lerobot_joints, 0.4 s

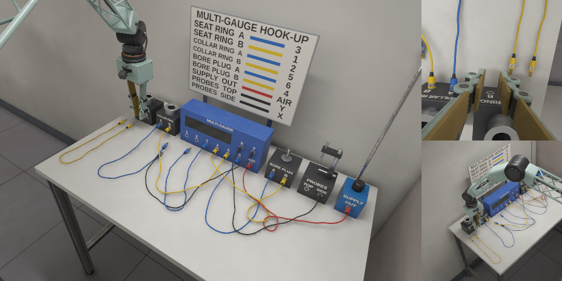R joints -22 62 71 0 47 25, 929 364 88, 0 0 -100, 5 100 0, 26. Torso joints 239. Base. Camera 193 -384 754, 70 37 -62, 52 -85 8
{"j1.pos": -22.1, "j2.pos": 62.0, "j3.pos": 70.8, "j4.pos": -0.2, "j5.pos": 47.2, "j6.pos": 24.8, "grip.pos": 15, "t1.pos": 239.1, "forward.pos": 0.0, "left.pos": 0.0, "turn_left.pos": 0.0}

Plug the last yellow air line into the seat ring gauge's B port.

{"j1.pos": -24.8, "j2.pos": 62.8, "j3.pos": 68.7, "j4.pos": 0.0, "j5.pos": 48.6, "j6.pos": 27.4, "grip.pos": 15, "t1.pos": 239.2, "forward.pos": 0.0, "left.pos": 0.0, "turn_left.pos": 0.0}
